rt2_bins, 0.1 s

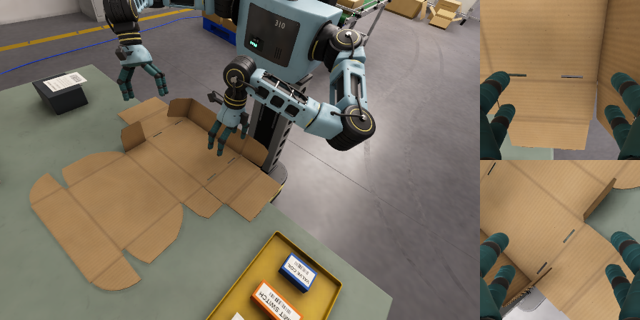R 507 -163 956, 15 45 -88, 65 -72 -25, 95, tips 19 -56 131, 19 56 131, -19 56 131, -19 -55 131. L 426 113 900, 7 0 -100, -100 -1 -7, 95, tips 19 56 131, 19 -55 132, -19 -55 132, -19 56 131. Base. Camera 833 415 1404, -56 -33 -76, -64 76 13

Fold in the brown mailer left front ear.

0 120 134 125 115 123 150 36 128 128 128 128 128 128 128 128 128 128 128 128 119 142 130 126 126 128 37 128 128 128 128 128 128 128 128 128 128 128 128 128 128 128
